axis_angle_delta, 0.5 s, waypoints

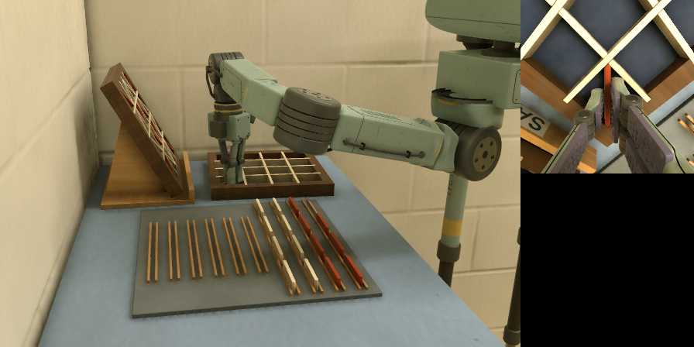R 597 -316 860, -2 3 -100, -52 85 4, 8. Base. Camera 956 851 1281, -33 -89 -32, -94 34 0

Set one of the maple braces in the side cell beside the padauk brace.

position: -0.4 1.2 3.0; rotation: 0.04 -0.12 0.99 3.8; gripper: 1.8
